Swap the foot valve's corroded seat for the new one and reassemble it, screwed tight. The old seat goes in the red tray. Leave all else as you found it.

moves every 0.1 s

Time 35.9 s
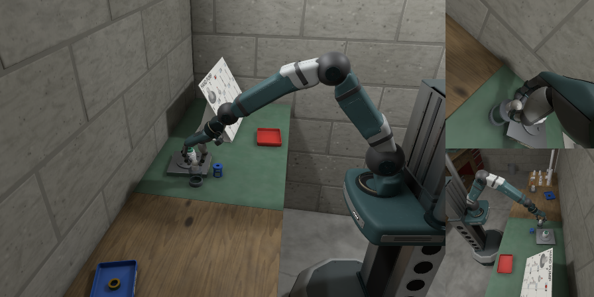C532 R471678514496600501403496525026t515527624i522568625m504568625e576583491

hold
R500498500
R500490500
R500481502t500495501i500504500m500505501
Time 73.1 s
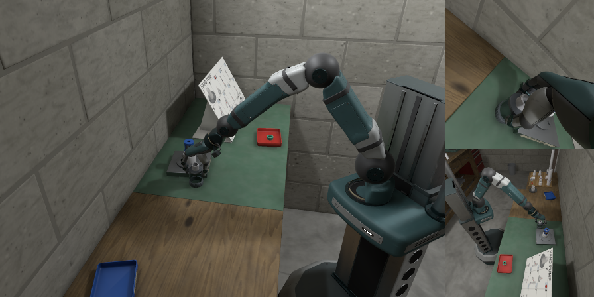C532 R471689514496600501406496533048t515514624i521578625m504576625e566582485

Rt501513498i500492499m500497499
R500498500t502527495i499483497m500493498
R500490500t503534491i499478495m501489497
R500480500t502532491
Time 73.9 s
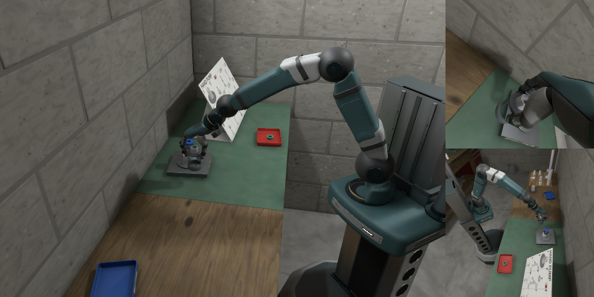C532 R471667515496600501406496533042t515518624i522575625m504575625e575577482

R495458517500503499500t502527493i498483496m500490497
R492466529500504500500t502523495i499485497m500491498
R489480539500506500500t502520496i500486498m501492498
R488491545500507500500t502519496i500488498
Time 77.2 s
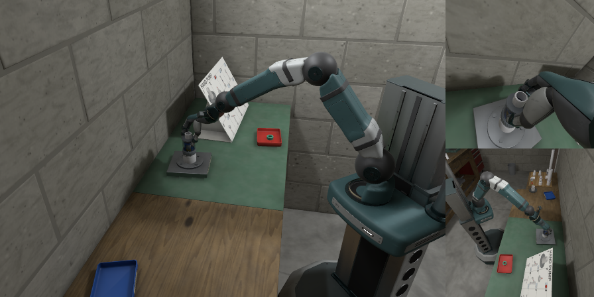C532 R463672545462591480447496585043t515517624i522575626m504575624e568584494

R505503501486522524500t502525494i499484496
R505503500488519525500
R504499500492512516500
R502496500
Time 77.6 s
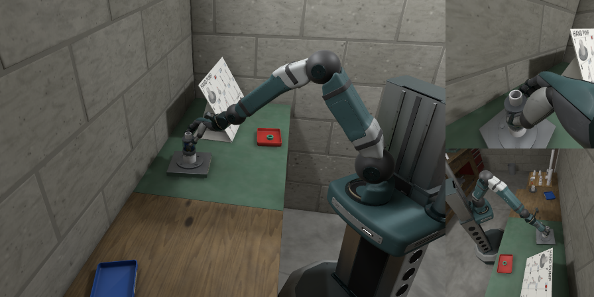C532 R464672545435574480468497595043t514517624i522575626m503575624e570583494

Rt503526494i498483496m501491499
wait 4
R501499500500500500500t504525494i499484496m501492499
hold
hold
hold
R500499500500500500500
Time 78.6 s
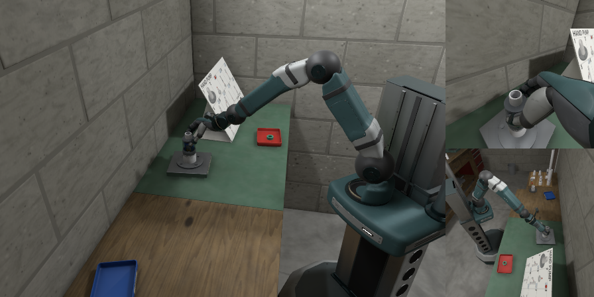C532 R464672545436574480468497595043t515517624i521575625m504575624e570583494

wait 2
R501499500
Rt502518497i499489498m500495500
R500497500500501501500t500505500i500497500m500498500
R500495499499501502500t500499500i500501500m500501500
Rt500497500i500503500m500503500
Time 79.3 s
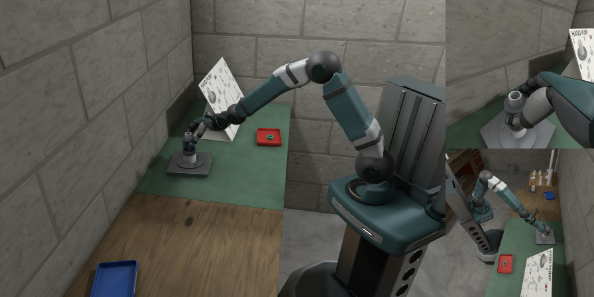C532 R464671545435573480468497595047t515515625i521577626m504576625e570582494

Rt500495500i500505500m500506500
Rt501492499i500509499m500510500
R500501500502497496500t500495499i500506499m500506500
R497502499509488484500t500498500i500503500
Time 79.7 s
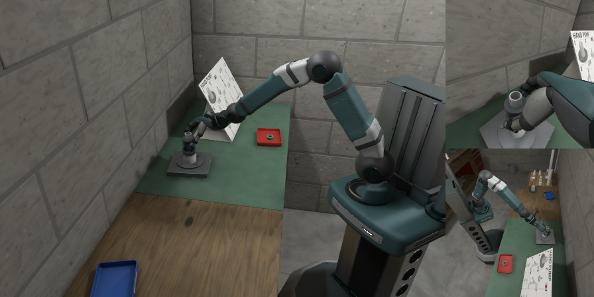C532 R464671545437575480467497594061t515508624i521584625m504584625e570582494

R495501499515478473500
R495500499518471471500t500501500
R496499498520468474500
R496499497522465479500
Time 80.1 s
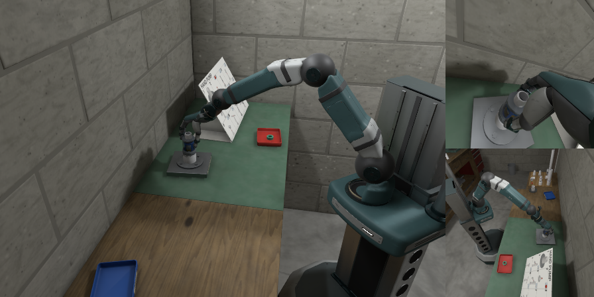C532 R464672544479597486431496572060t515509624i521585626m504584625e567585495

R495499497521467484500
R488499499513480491500
R482498500504492497500
R480499498
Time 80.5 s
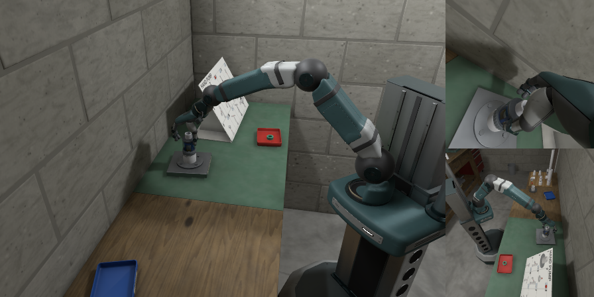C532 R459672544498600502411497545067t514503624i521584626m504584625e562589496

R479500496500499501500
R480500502t500510501
R481500509t497512501
R487500516500501501500t493515501
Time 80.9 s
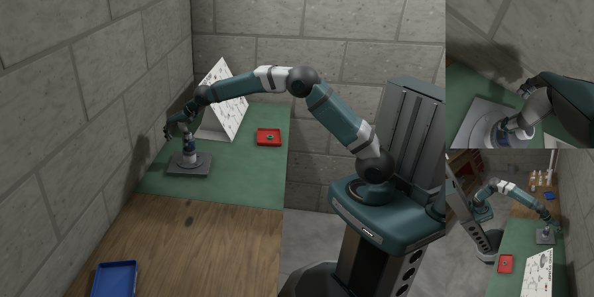C532 R451672545497600502411497545066t527503624i521584626m504584625e557594497

R493501520500502501500t491515500
R503502521500503500500t487510500
R511502518500502500500t483499500
R516503508500502500500t483490500
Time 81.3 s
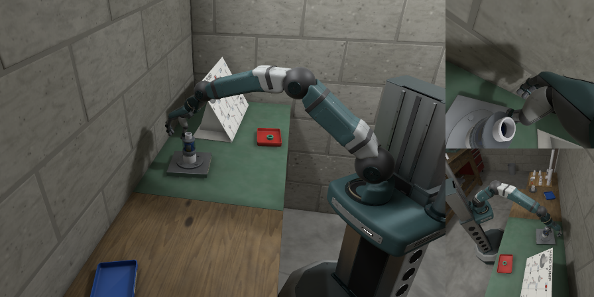C532 R453671555497600502413497549044t517526624i521584626m504584625e556597501

R518503499t485485500
R518503493t491483500
R515502487t497484500
R509501482500498501500t501488500
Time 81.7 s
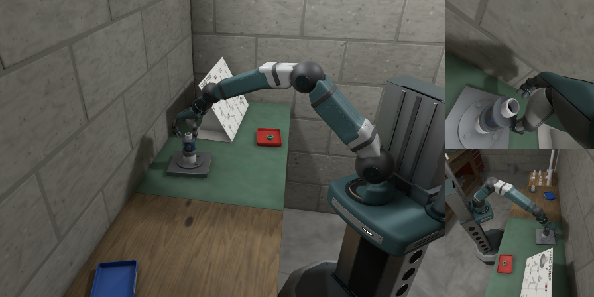C532 R460672551497600502413497549061t503509623i521584626m504584625e560592499

R503500480500497501500t504492500
R496501482500497500500t507496501
R489500486500498500500t509500501
R483500492499498500500t512504501
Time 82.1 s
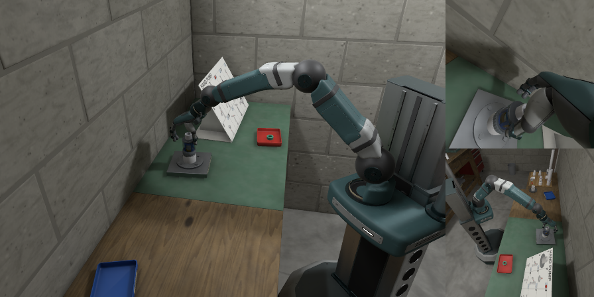C532 R458672544497600502411497545071t509498623i521584626m504584625e561590496

R480501499t512508501
R481501508t507511501
R485501514500501501500t499513500
R492501519500502501500t496513500
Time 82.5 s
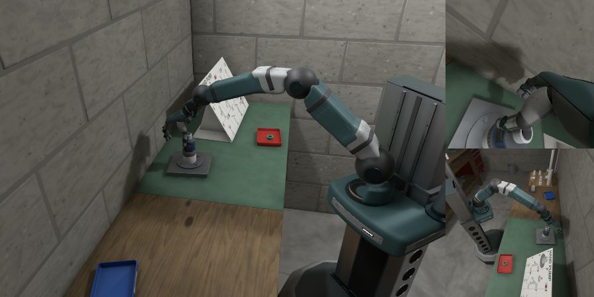C532 R451672546497600501411497545065t531505623i521584626m504584625e556596498

R500501522500503501500t488513500
R508502520500503501500t481507500
R516503513500502500500t480496501
R520504503501501500500t483487501
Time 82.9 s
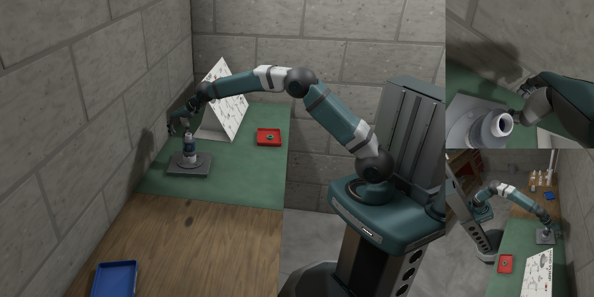C532 R454672555497600501413497550043t518526622i521584626m504584625e556597501

R518504493t489483501
R515503487500499500500t494482501
R511502482500498500500t500484501
R503501480500498500500
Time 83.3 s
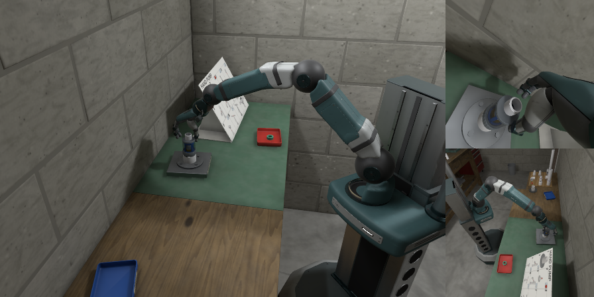C532 R460673549497600502412496548064t504505623i521584626m504584625e561591498

R497500480500498500500t507494501
R490500483500497501500t509499501
R484500487500497501500t511503501
R481500497t509507501
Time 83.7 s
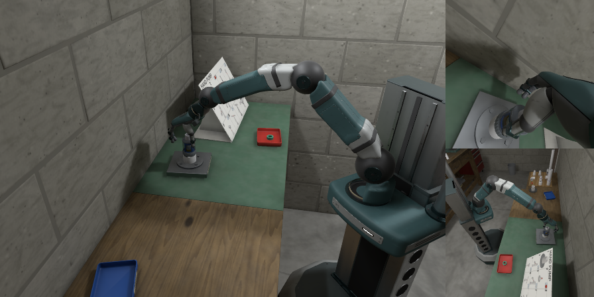C532 R455673543497600502410496544071t514498624i521584626m504584625e560591496

R480500506t506510501
R483500514500501500500t501512500
R488501520500502500500t496514500
R498501523500503501500t494513500
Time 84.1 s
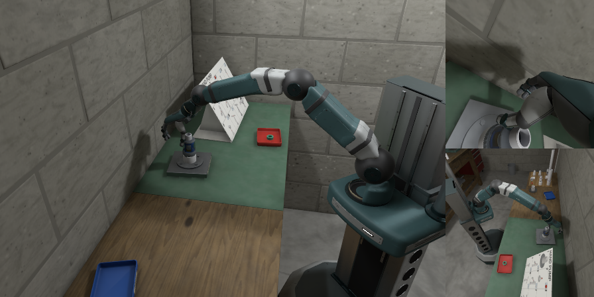C532 R449673547497600502411497545062t530507624i521584626m504584625e554597498

R508502523500504501500t488508501
R516502516500503500500t485497501
R521503507500502500500t485488501
R521504496t486484501
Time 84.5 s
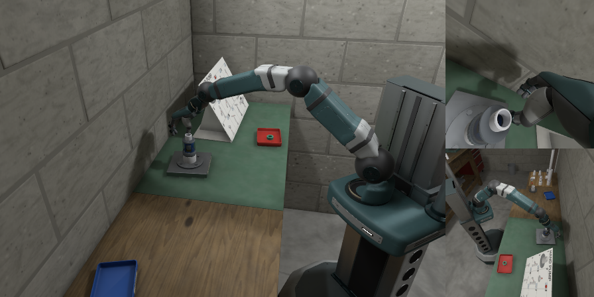C532 R456673556497600502414496551047t514523623i521584626m504584625e557596501

R519503488t491482500
R514503481500498500500t496482500
R510502477502495499500t501484500i500498500m500498501
R508499477508487497500t505492500
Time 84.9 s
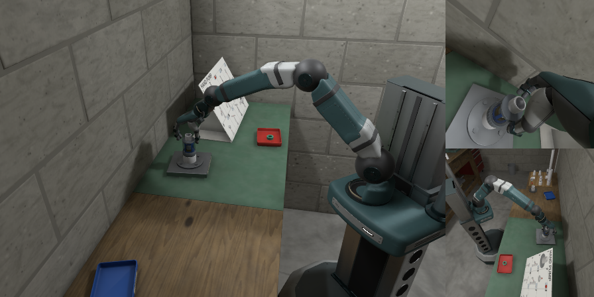C532 R461673547498600504410496544064t507504623i521584626m504584625e562590497

R509499481514479495500t507500501m500499500
R506500488518475494500t507506501
R503501494520475495500t505508501i500493500m500493500
R501501497522475498500t503512500i500488500m500488500
